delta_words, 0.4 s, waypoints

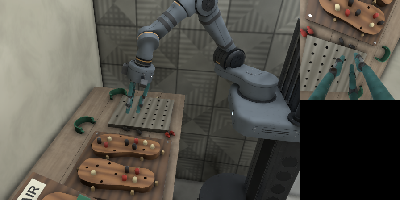R -76 574 840, -23 97 -8, -59 -20 -78, 38. Camera 648, 0 54 84, 100 0 0

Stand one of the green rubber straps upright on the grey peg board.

R right 75 down 9 away 143 tipnear 15 ccw 3 tipleft 5
